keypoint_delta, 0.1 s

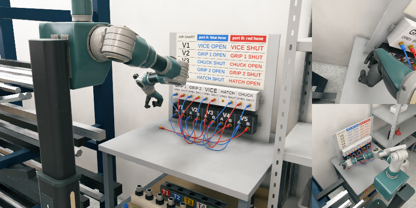R -26 451 1608, -20 96 21, 78 2 63, 12, tips 17 28 106, 17 66 108, 6 44 74, -10 40 66, -21 39 60. Base. Camera 562, 0 26 97, 100 0 0

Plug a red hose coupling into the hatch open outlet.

R529537481502500498492499497t499499501i500500499m500500500r500500500l500500500 B500500500
